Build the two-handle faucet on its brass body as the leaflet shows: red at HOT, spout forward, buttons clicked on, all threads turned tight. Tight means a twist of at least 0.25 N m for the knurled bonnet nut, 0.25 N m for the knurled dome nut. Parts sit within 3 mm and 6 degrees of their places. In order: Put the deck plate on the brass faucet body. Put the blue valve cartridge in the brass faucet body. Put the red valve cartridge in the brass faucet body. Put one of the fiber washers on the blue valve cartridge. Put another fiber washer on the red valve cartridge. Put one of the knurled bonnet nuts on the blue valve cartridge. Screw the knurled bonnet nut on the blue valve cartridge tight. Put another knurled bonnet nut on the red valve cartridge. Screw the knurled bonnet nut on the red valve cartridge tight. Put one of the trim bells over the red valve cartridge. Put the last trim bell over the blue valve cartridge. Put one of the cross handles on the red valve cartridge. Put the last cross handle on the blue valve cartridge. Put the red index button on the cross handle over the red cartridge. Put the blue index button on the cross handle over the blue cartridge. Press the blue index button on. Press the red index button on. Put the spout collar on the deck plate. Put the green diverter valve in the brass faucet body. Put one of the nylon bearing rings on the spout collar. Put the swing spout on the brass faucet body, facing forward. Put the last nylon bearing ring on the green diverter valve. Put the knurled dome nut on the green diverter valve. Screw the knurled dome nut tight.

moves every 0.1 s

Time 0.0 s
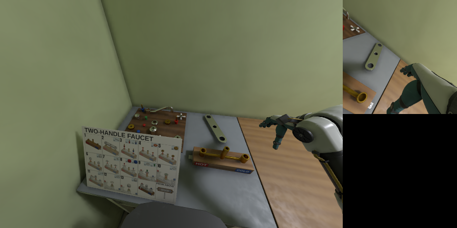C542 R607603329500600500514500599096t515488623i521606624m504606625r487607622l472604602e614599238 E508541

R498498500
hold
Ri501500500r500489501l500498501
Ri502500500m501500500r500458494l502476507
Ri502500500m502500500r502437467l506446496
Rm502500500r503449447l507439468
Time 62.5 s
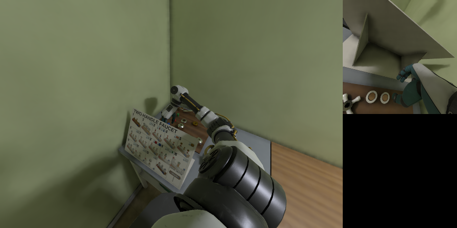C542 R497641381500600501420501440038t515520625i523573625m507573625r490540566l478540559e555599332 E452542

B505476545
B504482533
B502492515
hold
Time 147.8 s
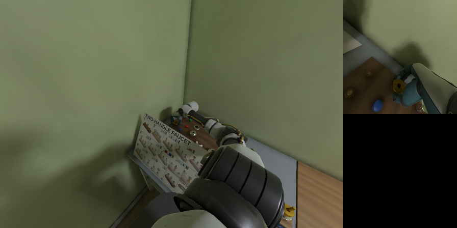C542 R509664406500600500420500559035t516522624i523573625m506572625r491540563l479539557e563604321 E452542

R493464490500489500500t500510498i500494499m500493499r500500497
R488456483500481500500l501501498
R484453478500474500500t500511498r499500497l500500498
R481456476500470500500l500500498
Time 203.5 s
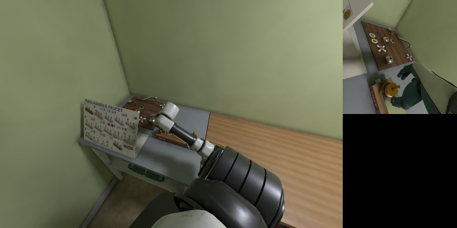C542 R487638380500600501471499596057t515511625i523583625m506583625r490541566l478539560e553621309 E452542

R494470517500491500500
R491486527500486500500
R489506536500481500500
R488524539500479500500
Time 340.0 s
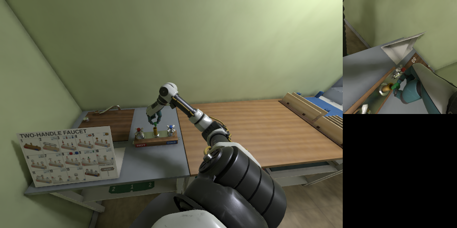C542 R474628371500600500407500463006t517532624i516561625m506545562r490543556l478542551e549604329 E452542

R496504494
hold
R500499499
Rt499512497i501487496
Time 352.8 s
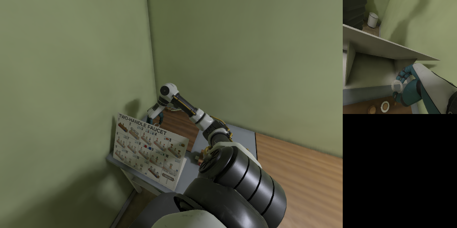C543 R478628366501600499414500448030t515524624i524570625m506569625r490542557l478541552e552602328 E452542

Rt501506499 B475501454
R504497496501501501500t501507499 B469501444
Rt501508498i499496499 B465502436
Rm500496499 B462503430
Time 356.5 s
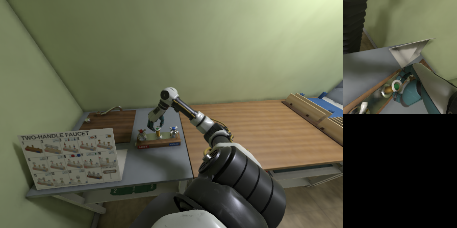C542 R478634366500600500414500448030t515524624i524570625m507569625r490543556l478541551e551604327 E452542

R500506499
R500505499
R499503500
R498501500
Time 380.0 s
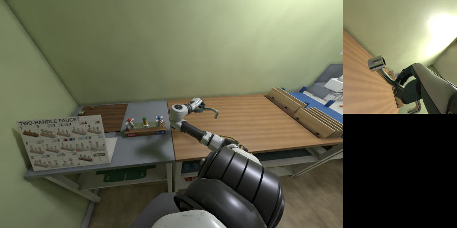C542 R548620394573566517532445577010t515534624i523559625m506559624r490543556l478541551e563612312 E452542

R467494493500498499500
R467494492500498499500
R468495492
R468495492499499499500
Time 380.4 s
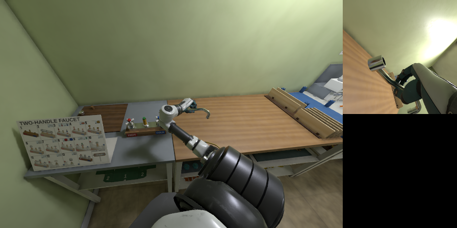C542 R534619391574565518530445578010t515534624i523559625m506559624r490543556l478541551e547622309 E452542

R468496492499498499500
R467496492
R468496492500499500500
R467496493499498500500t502525490
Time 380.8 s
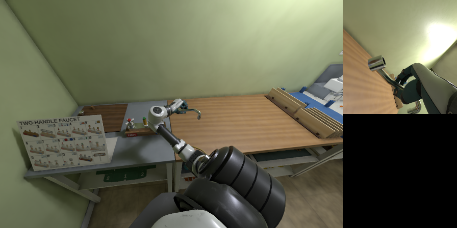C542 R520618388574565519527446579010t515534624i523559625m506559624r490543556l478541551e530627306 E452542

R468497493499498499500
R469497492
R468497491500499500500
R468497492499498500500
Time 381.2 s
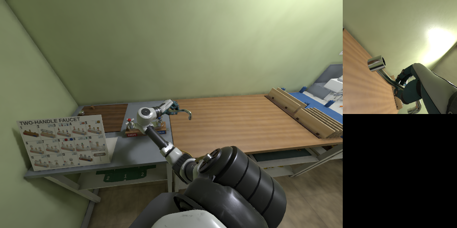C542 R506617385574564520525446580010t515534624i523559625m506559624r490543556l478541551e515628303 E452542

R468498492499498499500
R468498492
R468498491500499499500
R468498491500498499500
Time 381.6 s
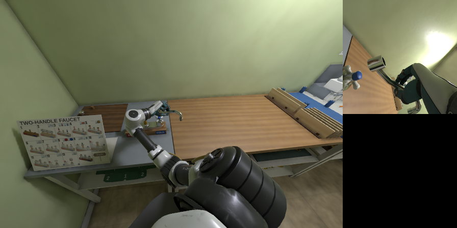C542 R492617382575563521522446581010t515534624i523559625m506559624r490543556l478541551e502627299 E452542

R468499492
R468499492499499500500
R469500492499498500500
R470501492
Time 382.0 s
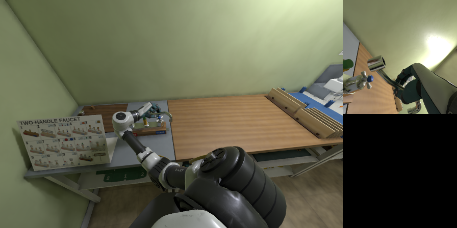C542 R478618379575563522520447582010t515534624i523559625m506559624r490543556l478541551e492624296 E452542

R474502492500499499500
R480503494
R486504496500499500500
R493505497
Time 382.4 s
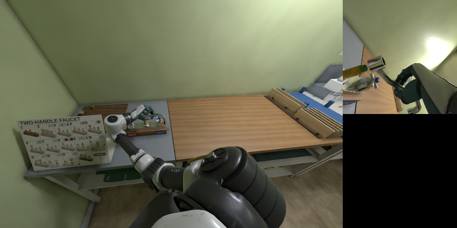C542 R470620378575562523519447583010t515534624i523559625m506559624r490543556l478541551e485621294 E452542

R498503498
R500500498
hold
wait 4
R501498497
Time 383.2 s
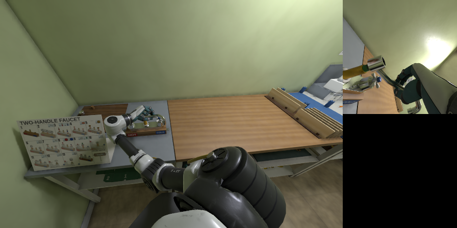C542 R469621378575562523519447583010t515534624i523559625m506559624r490543556l478541551e485621293 E452542

hold
R501498498
hold
hold
R501499498
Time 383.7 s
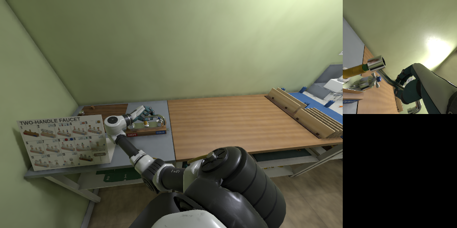C542 R470621377575562523519447583010t515534624i523559625m506559624r490543556l478541551e485622293 E452542

R502501497501500500500
R502505497
R501507498501500500500
R500506498
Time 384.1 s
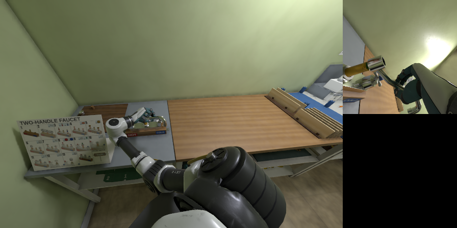C542 R470624377575562523519446582010t515534624i523559625m506559624r490543556l478541551e487623292 E452542

R500505498
R500504498
R500504499
R500503499
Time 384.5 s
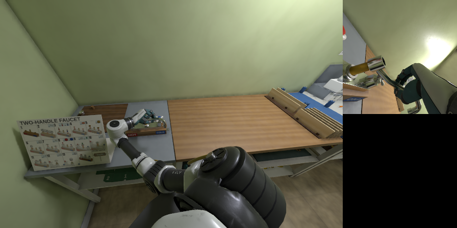C542 R470627377575562524519446582010t515534624i523559625m506559624r490543556l478541551e487623292 E452542

R500503498
hold
hold
hold
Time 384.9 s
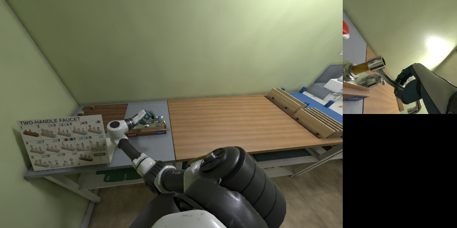C542 R470628377575562524519446582010t515534624i523559625m506559624r490543556l478541551e487623292 E452542

R500502499
R500507499
R500508498
R500508498
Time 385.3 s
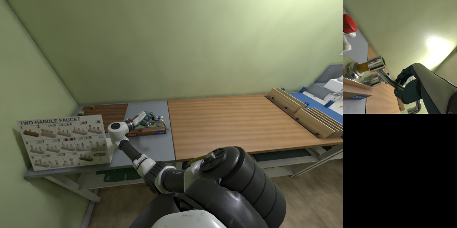C542 R470632377575562524519446582010t515534624i523559625m506559624r490543556l478541551e488624291 E452542

R500508498
R500506499
R500502499
hold
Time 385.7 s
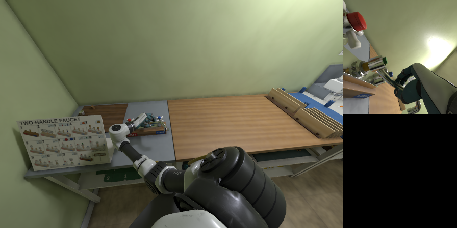C542 R470635377575562524519446582010t515534624i523559625m506559624r490543556l478541551e488624291 E452542

R500498498
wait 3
R500503499
R500508499
R500509498
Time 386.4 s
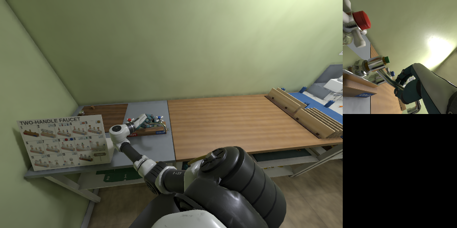C542 R470637377575562524519446582010t515534624i523559625m506559624r490543556l478541551e488624291 E452542

R500507498t502518494i498488496m500492497
Rt500506498i499496499m500497499
R500499499t500499500i500501500m500501500
Rt500497500i500503500m500503500
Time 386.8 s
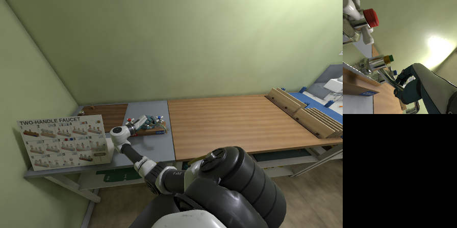C542 R470639377575562524519446582013t515532624i523559625m506560625r490543556l478541551e488624291 E452542

Rt500496500i500505500m500505500
Rt500488500i500514500m500513501r500498504l500499504
Rt500487500l500499503
Rt500492500r500498507l501498506
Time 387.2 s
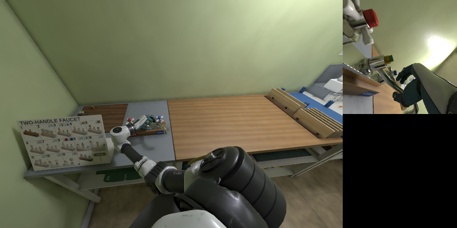C542 R470639377575562524519446582035t515521624i523571625m506571625r490542559l478541553e488624291 E452542

Rt500498500m500503500r500499504l500499503
Rr500500504
Rr500500502l500500502
Rr500500502
Rr500500502
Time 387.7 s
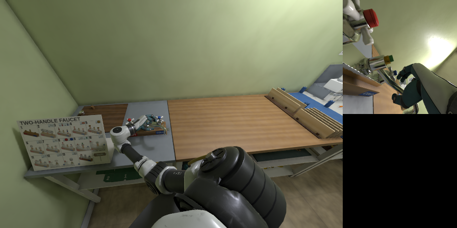C542 R470639377575562524519446582040t515519624i523574625m506574625r490541564l478539557e488624291 E452542

Rl501500502
Rr500499501
R500497498
R500488498
R500477499
R497470501500496502500t500507499i500497499m500497499l500500499
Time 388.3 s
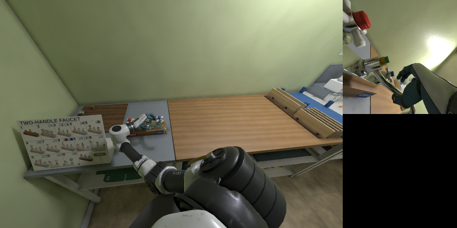C542 R470635377575562524519446582040t515519624i523574625m506574625r490540566l479539560e488624291 E452542

R494468502499491503500t500503500i500497500m500497500l500499500
R490474505498482505500t501509499i500496500m500496499r500500499l500500499
R487481508497475507500t500499501i500499501m500499501r500501500l500500501
R487486508495471507500t500506499i500497499m500497499r500501499l500500499
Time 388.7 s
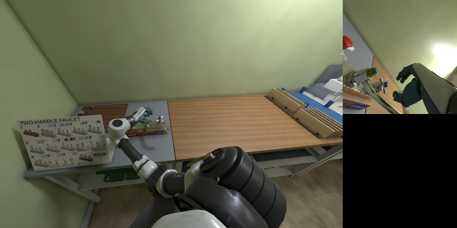C542 R466624381562569538502450587030t515526624i523571625m506570625r490540565l479539559e490626288 E452542

R488488508494469507500t500497501i500501500m500501501r500500501l500500501
R491491507494469506500
R493493505493470506500t500496501
R495493504492470505500
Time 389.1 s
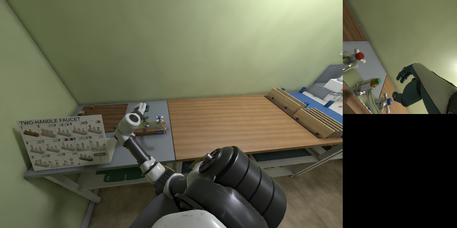C542 R460621385533578553466457584033t515523625i523571625m506571626r490540566l478539560e498630286 E452542

R497494503492470504500
R499495501492470503500
R501496500491470502500
R502497498490471501500
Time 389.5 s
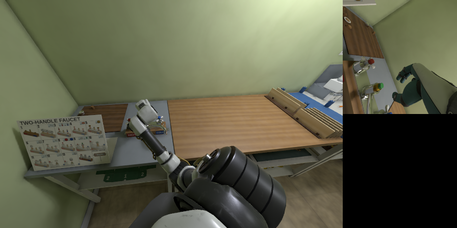C542 R458619386505586551433465565033t515523625i523571625m506571626r490540566l478539560e515631297 E452542

R504498497490471500500
R506498496491471499500
R507498495491472498500
R509499493490472497500
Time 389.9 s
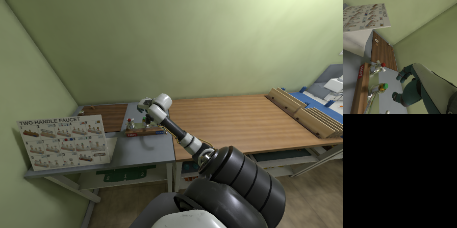C542 R460619384487592538410473535033t515523625i523571625m506571626r490540566l478539560e541620314 E452542

R511499492491472496500
R514499491491471495500
R516500490491470494500
R518500489492470493500
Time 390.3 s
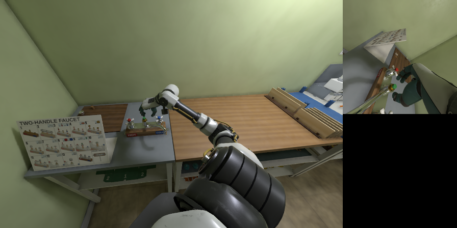C542 R465620379482596519402483495033t515523625i523571625m506571626r490540566l478539560e556602327 E452542

R520500486493470493500
R522500484494469492500
R524502482496469491500
R526503480497470490500
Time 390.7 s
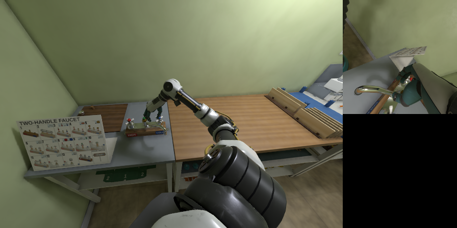C542 R475621372488599505413492452034t515523625i523571625m506571626r490540566l478539560e555597331 E452542

R527505479497472490500
R523506482498477492500
R517508487499484494500
R511510492499491496500
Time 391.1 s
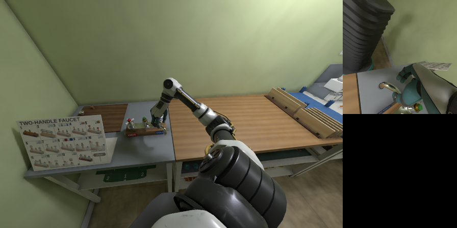C542 R485624364498600500434499425033t515523625i523571625m506571626r490540566l478539560e553597331 E452542

R504512496
R501512498500499499500
R500510499
R499506499t500512500i500490500m500488500
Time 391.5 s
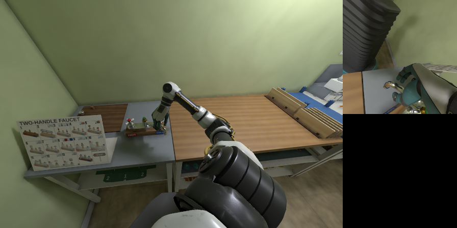C542 R486629363500600500437500422033t515523625i523571625m506571626r490540566l478539560e552600330 E452542

R499502499i500489500
Rt500506500i500489500m500494499
Rt500504500m500496499
Rt500507498i500498499m500496498r500500499l501500499
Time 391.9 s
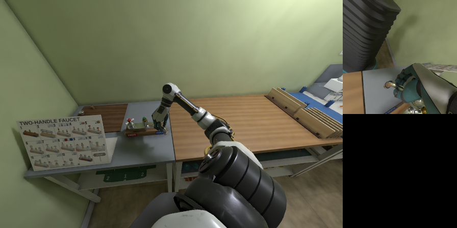C542 R486630363500600500437500422015t515531625i524560626m506561625r490540566l478539560e552601330 E452542

Rt501516495i499496498m500492497r500500497l501500497
Rt502518493i499494497m500492496
Rt502514495i499494498m500492497r500500497l501500497
Rt501514495i499493498m499491497r500500497l501500497
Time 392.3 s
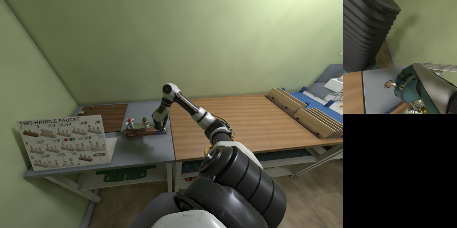C542 R486630363500600500437500422011t515534624i524561625m507560625r490540563l479539557e552601329 E452542

Rt501516495r500500497
Ri499493498r500500497l500500498
R499498498500501500500t502516495r500500497l500500498
R497498496500503500500t502515495i499494498l500500498
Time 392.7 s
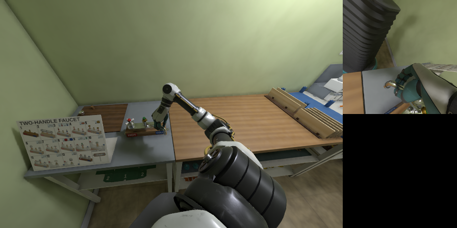C542 R486630363500600500437500423011t515534624i523560625m506560625r491540560l479539554e552601330 E452542

R495498493500505500500t502513496i499495498m500492497r500501498l500501498
R494499492500506500500
R495499493500505500500t501512496m500493497r499501499l500501499
R495498493500505500500r499501499l500501499
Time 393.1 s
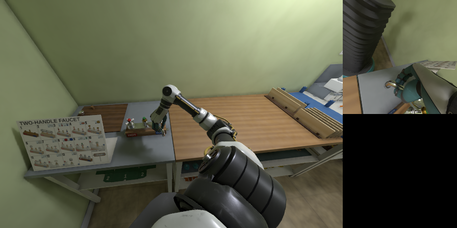C542 R484630361500600500430499428011t515534624i523560625m506560625r490541558l479540552e554600329 E452542

R494498493500506500500
R494498493500506500500
R494498493500505500500t502514496m500492497r500501499l500501499
R494499493500505500500
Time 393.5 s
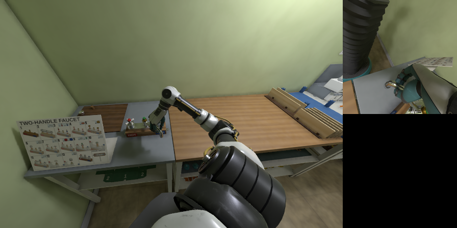C542 R481630358500600500424500434011t515534624i523560625m506560625r490542556l478541551e556600328 E452542

R493499493500506500500r500502499
R494499493500506500500
R494499493500505500500
R494499494500505500500
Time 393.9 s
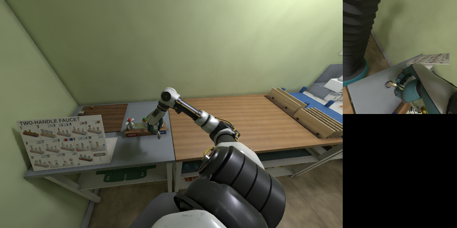C542 R479630356500600500420500440011t515534624i523560625m506559625r490543556l478542551e557601327 E452542

R493500494500505500500t503512496
R493500494500505500500i500496499
R493499494500506500500
R493499494500506500500
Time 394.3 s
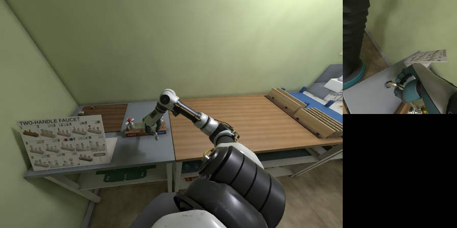C542 R475630354500600500414500448011t515534624i524560625m507560626r490543556l478542551e557603326 E452542

R493499494500505500500
R493499494500505500500
R493499494500505500500
R493499494500506500500
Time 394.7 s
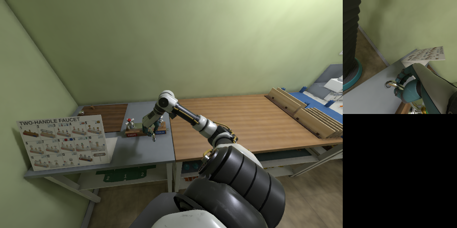C542 R472630352499600500411499455011t515534624i524560625m507559626r490543556l478542551e555605324 E452542

R493499494500506500500
R493499495500505500500
R492499495500505500500
R492499495500506499500
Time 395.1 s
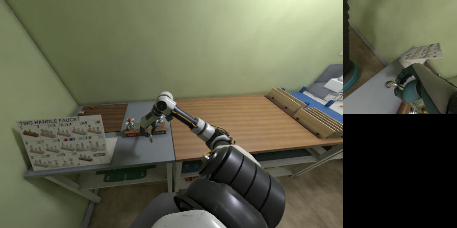C542 R469630351500600499407499463010t515535624i524560625m507559626r490543556l478542551e553609322 E452542

R492498495500506499500
R492498495501505500500
R492498495501505501500
R492498496500505500500
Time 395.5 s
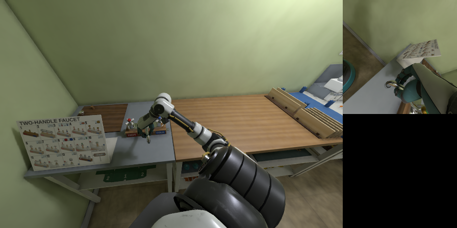C542 R466630350500600500404500471010t515534624i524560625m507559626r490543556l478542551e549613320 E452542

R492498496500505500500t503511497i499495499m499491496
R492498496500505500500
R492498496500505500500
R493498497500505500500
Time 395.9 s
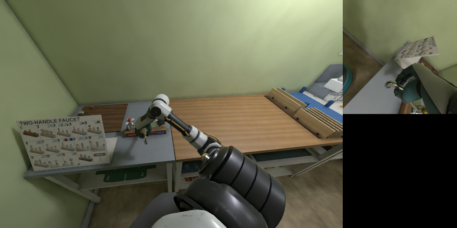C542 R463630349500600499402500478011t515534624i524560625m506559625r490543556l478542551e544617317 E452542

R495498498t502506498i500498499m500496498
R498498498501501500500t500501500i500500499m500499500
Rt500498500i500502500m500502500
Rt500496500i500504500m500504500
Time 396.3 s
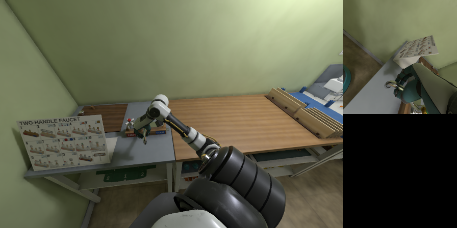C542 R462630349500600500402500480014t515532625i524561625m506560626r490543556l478542551e543618316 E452542

Rt500491500i500509501m500511500r500499502l500499501
R499498499t500490500i500510501m500512500r500498504l500498504
Rt500493500i500506500m500508500r500497505l501497504
Rr500499506l501499505
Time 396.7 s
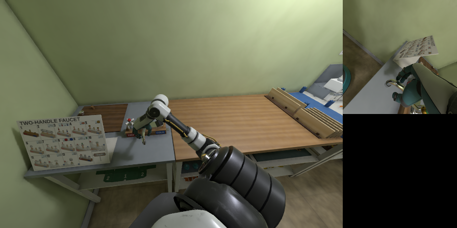C542 R462630349500600500402500480034t515522624i524571625m506572626r490540560l478539554e542618316 E452542

hold
Ri500501500m500499500r500500504l500500502
Rl500500502
Rr500500502
Rl501500502
